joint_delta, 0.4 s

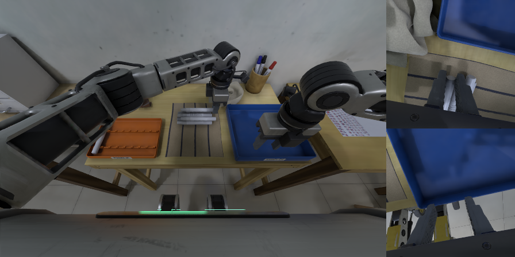R joints 77 67 -84 141 82 -91 74, 283 -217 95, 0 0 -100, -1 -100 0, 45. L joints 74 -8 -80 58 -110 91 -26, 474 -91 46, 0 0 -100, -100 0 0, 15. Torso joints 329. Base. Head 0 56. Camera 111 0 440, 56 0 -83, 0 -100 0

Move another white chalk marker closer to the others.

L495499496496497493498494 B500500500 E499499
